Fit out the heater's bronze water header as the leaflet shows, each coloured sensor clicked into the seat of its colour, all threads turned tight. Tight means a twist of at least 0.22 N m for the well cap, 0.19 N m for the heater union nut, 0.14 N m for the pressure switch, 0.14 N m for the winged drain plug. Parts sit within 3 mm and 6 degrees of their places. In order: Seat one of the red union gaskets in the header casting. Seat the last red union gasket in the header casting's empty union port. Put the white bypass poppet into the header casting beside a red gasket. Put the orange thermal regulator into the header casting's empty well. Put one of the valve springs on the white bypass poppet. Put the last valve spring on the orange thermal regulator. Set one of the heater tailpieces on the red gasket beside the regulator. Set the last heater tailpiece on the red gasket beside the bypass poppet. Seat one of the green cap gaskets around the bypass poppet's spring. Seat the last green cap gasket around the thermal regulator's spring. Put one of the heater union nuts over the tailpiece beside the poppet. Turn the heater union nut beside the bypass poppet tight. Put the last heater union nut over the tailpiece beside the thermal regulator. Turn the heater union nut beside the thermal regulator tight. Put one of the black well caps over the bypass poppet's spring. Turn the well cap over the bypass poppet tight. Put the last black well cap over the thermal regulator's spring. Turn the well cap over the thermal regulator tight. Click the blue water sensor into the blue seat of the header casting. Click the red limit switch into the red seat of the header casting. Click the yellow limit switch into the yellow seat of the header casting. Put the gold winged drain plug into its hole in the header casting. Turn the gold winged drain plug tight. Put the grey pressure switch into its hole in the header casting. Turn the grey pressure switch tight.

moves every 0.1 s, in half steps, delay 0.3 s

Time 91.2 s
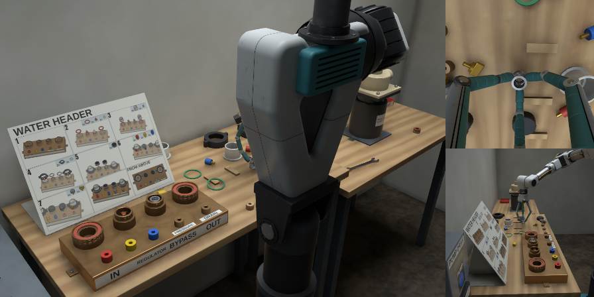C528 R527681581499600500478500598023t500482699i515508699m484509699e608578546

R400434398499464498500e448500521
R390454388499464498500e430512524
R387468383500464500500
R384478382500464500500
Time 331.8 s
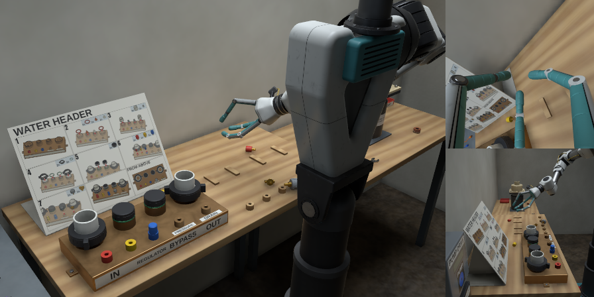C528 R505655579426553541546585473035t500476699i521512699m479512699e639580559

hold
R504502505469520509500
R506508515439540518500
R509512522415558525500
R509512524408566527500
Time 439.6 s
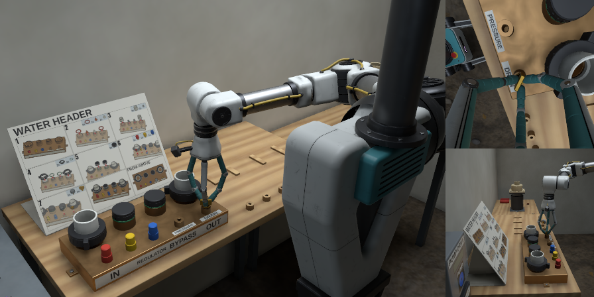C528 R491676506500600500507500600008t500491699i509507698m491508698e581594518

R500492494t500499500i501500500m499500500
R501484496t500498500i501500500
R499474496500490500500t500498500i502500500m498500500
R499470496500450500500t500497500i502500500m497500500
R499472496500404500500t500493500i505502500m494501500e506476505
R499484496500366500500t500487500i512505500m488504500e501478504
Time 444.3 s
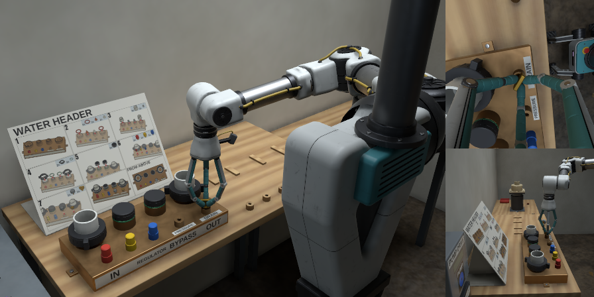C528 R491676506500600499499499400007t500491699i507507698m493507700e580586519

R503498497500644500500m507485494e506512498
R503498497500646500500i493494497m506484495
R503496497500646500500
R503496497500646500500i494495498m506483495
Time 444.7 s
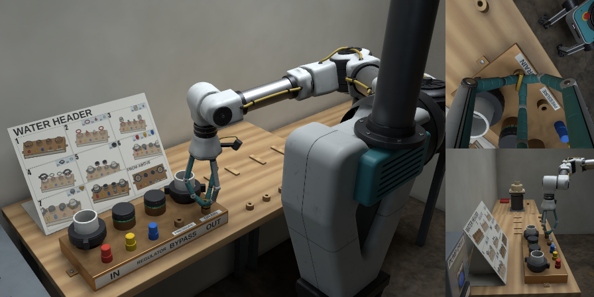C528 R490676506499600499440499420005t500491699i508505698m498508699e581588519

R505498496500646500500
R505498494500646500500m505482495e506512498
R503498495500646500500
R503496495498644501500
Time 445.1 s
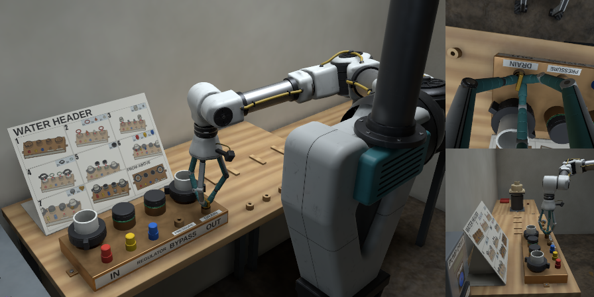C528 R490676506499600500402499478005t500491699i508505698m498508699e581590519

R502498493498644501500
R502498493498646501500e503518497
R502498493500646500500
R500496494500638500500
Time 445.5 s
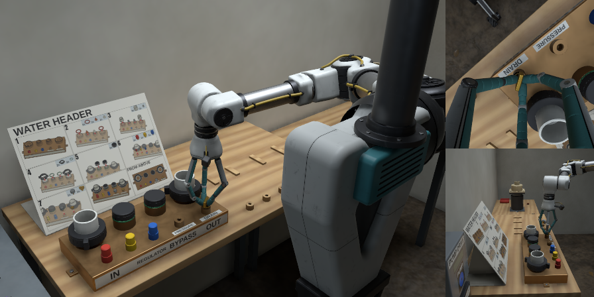C528 R491676507499600501423499563005t500491699i508505698m497508699e582593519

R500496494500600500500
R500496492500558500500
Rt500512496i495495498
hold
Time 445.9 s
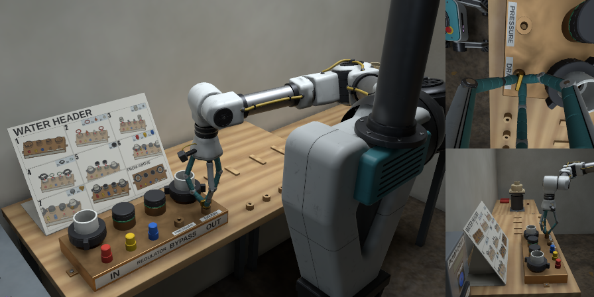C528 R491676507499600501490499599005t500490699i508505698m498507699e582596518

hold
hold
Rt500506498i497497499m503492498
R498492494t500499500i499500500m500500501
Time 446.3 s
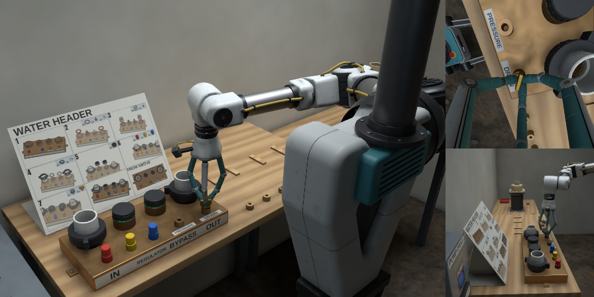C528 R491676507500600501507499600005t500490699i509505698m498507699e582597518

R498484494i501500500m499500500
R498474494498492501500t500498500i502500500m498500500
R500470494498454501500t500498500i502500500m498500499e506478505
R501472496499410498500t500497500i502501499m497500499e504474505
R501482496499376498500t500492500i508504500m487503499e499476504
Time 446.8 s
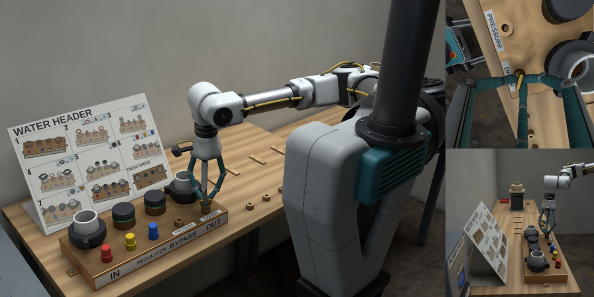C528 R491675506499600501506499600009t500489699i510507699m496510700e582596518

R499494498500362500500t500488500i514507500m483505500e503482503
R499500498500358500500i510505501m487503500
R499500498500356500500i504502500
R499498496502354499500i499500500
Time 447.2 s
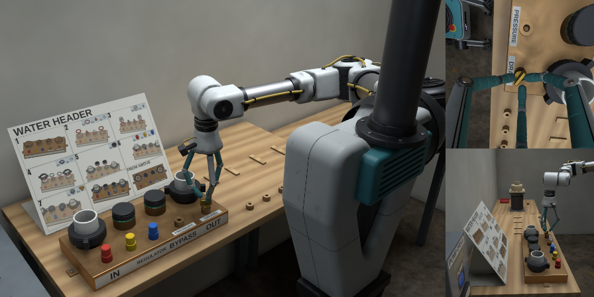C528 R491671506500600500460500592022t500482699i516509699m488511699e582593519

R499498496502354499500e501484502
R499498498502354499500
R499498498500354500500
R501498498500354500500
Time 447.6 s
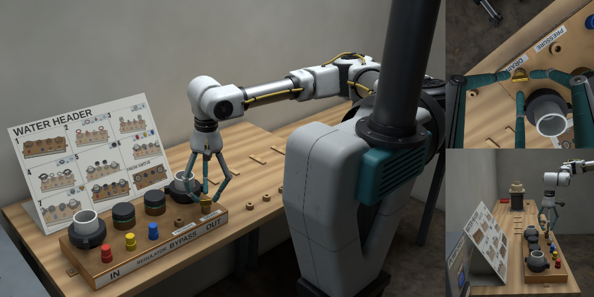C528 R491672506499600500403499525037t500475699i522513699m479513699e581590519

R501498498500354500500e501484502
R501498498502354499500
R499498496502354499500m499500500
R499500496502354499500
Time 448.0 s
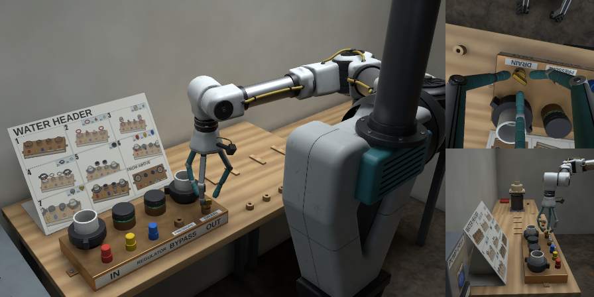C528 R491672506499600500411499455037t500475699i522513699m479513699e581589519

R499506496501358498500
R499516498500382500500e498496501
R499524498500412500500
R499520498500448500500
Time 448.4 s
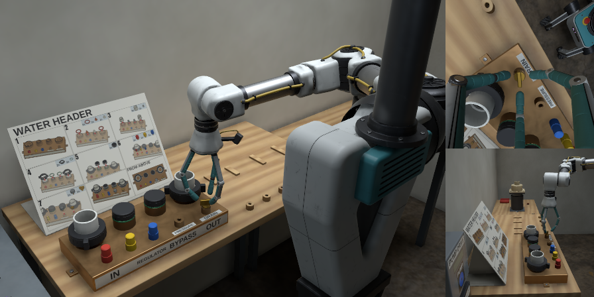C528 R491672506500600500481500402038t500475699i522513699m478513699e581586519

hold
hold
R501500496
hold
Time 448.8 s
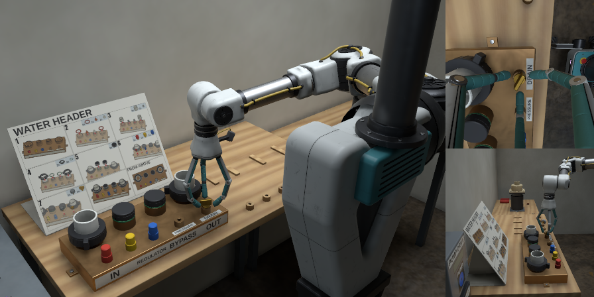C528 R491676506500600500520500402038t500475699i522513699m478513699e580586519

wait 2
Rt500502500i499499500m501499500
Rt500504500i497498500m503498500
Rt500504500
Rt500504500i497498500m503498500
Rt500504500i497498500m503498500
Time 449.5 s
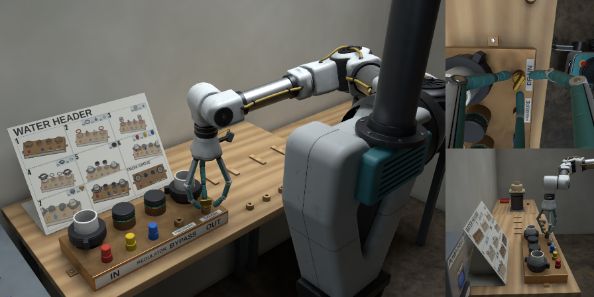C528 R491676506500600500520500402035t500477699i521512699m479512699e580586519

Rt500504500i497498500m503498500
Rt500504500i497498500m503498500
Rt500504500i497498500m503498500
Rt500504500i497498500m503498500
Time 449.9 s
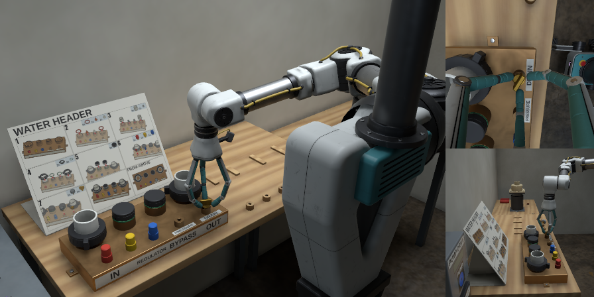C528 R491676506500600500520500402025t500483699i517510699m483510699e580586519

Rt500504500i497498500m503498500
Rt500504500i497498500m503498500
Rt500504500i496498500m499500500
Rt500499500i496497500
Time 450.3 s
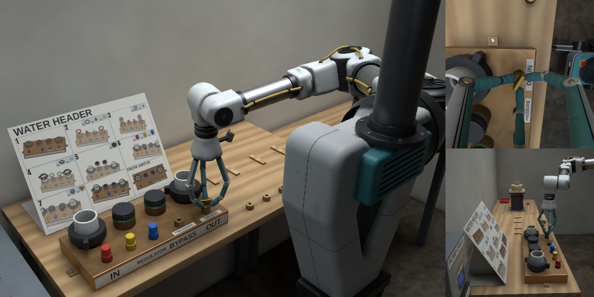C528 R491676506500600500520500402018t500487699i514508699m486508699e580586519

Rt500499500i496497500
Ri495496500
hold
Ri494496499
Ri494495499
Ri494495499
Ri494494499
Rt500503499i494494497m503498499
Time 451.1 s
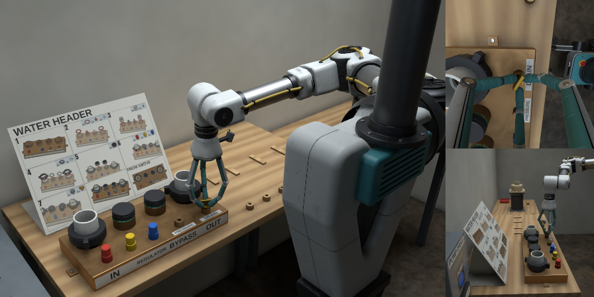C528 R491676506500600500520500402013t500488699i508507701m485508699e580586519

Rt500508497i489491494m509495497
Rt500512496i484489492m514492495
Ri485488492
R498496499500506500500i485488492m506494497
R498496499500546500500i485487492m503494498
R498496499502592501500i486487493m503493498
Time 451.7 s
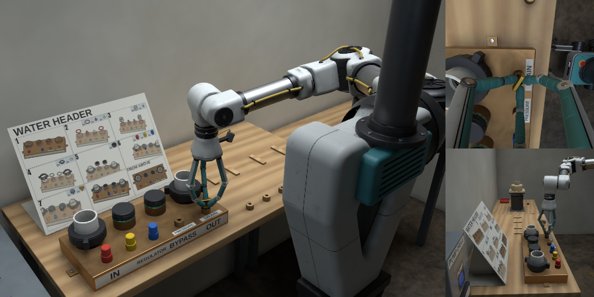C528 R491676506500600500520500402006t500490699i506507700m492507697e580586519

R498498499502630501500e504510499
R498498501502646501500
R498496501500652500500i489487494m502491498
R499496502500654500500
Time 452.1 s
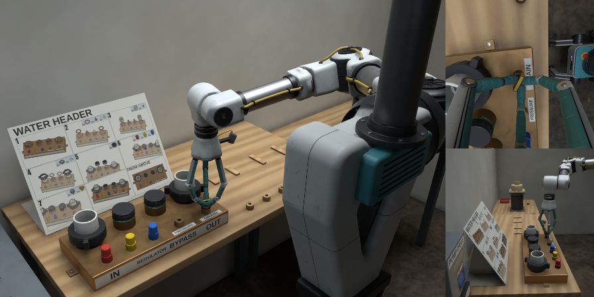C528 R491676506500600500501500400005t500490699i504506699m493507697e580587519

R501496502500656500500
R501498502502656499500e506516498
R502498501502656499500t500511496m501490498
R502498501502654499500
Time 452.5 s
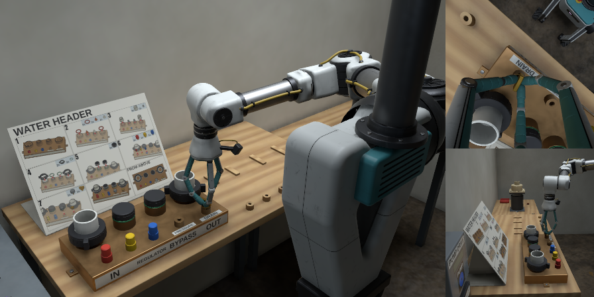C528 R491676506500600500421500439005t500490699i504506699m493507697e580591519

R504498501500654500500e508514498
R504498501500654500500
R504498499500656500500t501511496i490487494m500490498
R506498498500656500500
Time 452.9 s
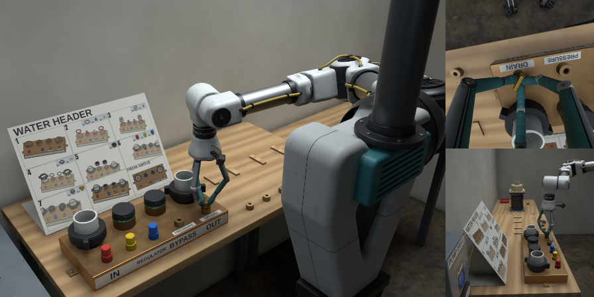C528 R490676506500600500402500520005t500490699i504506699m493507697e581593519

R505498496500654500500t501511496m499490499e505518496
R505498496500646500500
R505498494499606498500
R505498494499562498500
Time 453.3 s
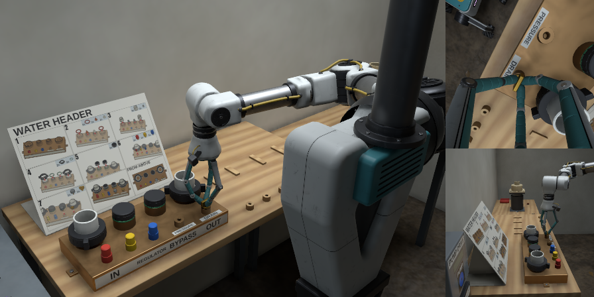C528 R490676506500600500442500581005t500490699i504506699m493507697e581595518

hold
hold
Rt501511496i491486495m498491499
hold
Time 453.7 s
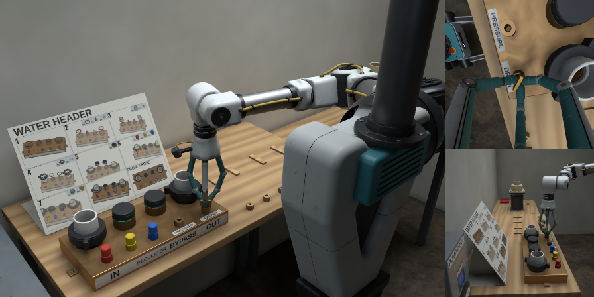C528 R491676507500600500503500600005t500490699i504506699m493506698e582598518

R504496493t500506498i495493497m499495499
Rt500501500i499500500m501500500
R504490493t500499500i501501500m499500500
R502478493500500500500t500498500m498500500
R501472496500474500500t500498500i501500499m496500500
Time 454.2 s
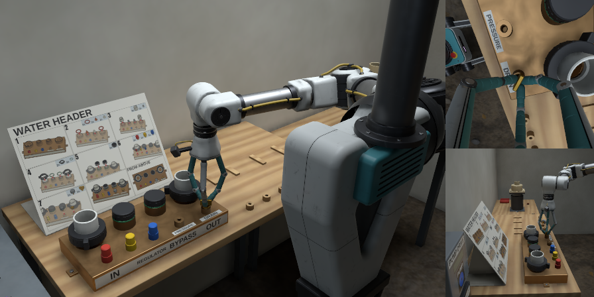C528 R491676507500600500507500600006t500490699i505506700m493507698e581598518

R499470496500428500500t500497500i502500499m496500500
R499478496500386500500t500491500i512504499m490503501e504476505
R499488496500360500500t500488500i518506499m487505501e499476504
R501498496500350500500m491504501e503482503
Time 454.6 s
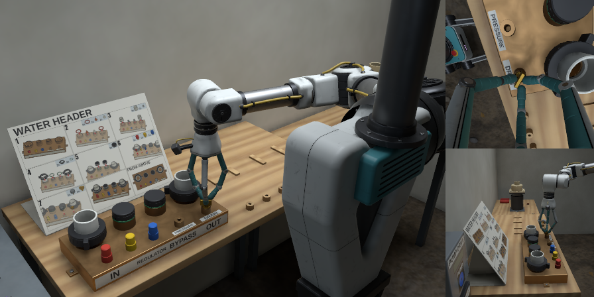C528 R491673506500600500494500600012t500487699i507509700m490508698e582596518

R499500496500346500500i505502500
R501500498500344500500
R501498498500344500500i498499500e503482503
R499498498500346500500i499499500
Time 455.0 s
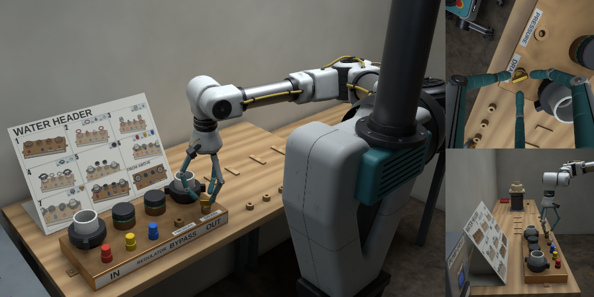C528 R491672506500600500431500573039t500475699i524514699m478513699e581593519

R499496498500346500500
R499498496500346500500
R499498496500346500500e501484502
R499500496500346500500
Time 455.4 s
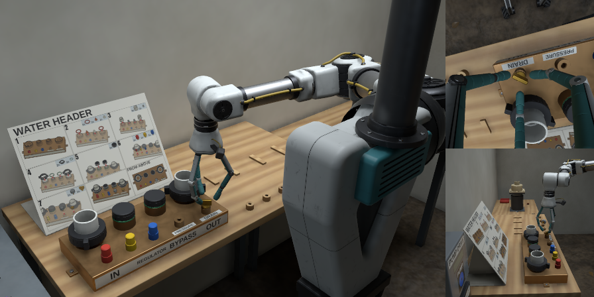C528 R491672506500600500400500495038t500475699i522513699m478513699e581591519

R499502498500344500500
R501510498500360500500
R501522498500390500500
R499524498500428500500
